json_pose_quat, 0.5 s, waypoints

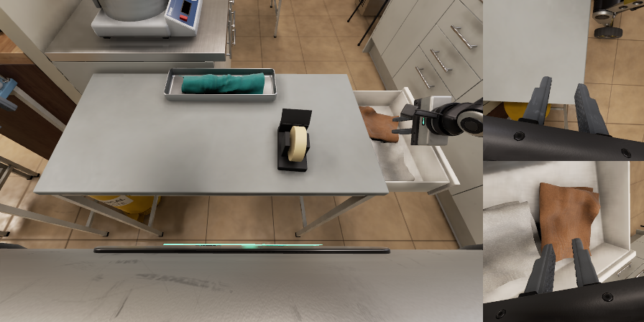R 463 -445 793, 55 0 -84, 84 0 55, 22. L 321 394 1001, 0 -24 -97, -98 17 -4, 30. Base. Head 0 62. Camera 104 0 1251, 47 0 -88, 0 -100 0
{"right": {"position": [0.463, -0.445, 0.793], "rotation": [0.201, 0.678, 0.677, 0.203], "gripper": 0.022}, "left": {"position": [0.321, 0.394, 1.001], "rotation": [0.078, 0.637, -0.761, 0.094], "gripper": 0.030}, "base": [0.000, 0.000, 0.000], "head": [0.002, 1.083]}

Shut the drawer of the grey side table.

{"right": {"position": [0.460, -0.480, 0.851], "rotation": [0.169, 0.685, 0.688, 0.172]}, "head": [0.005, 1.081]}
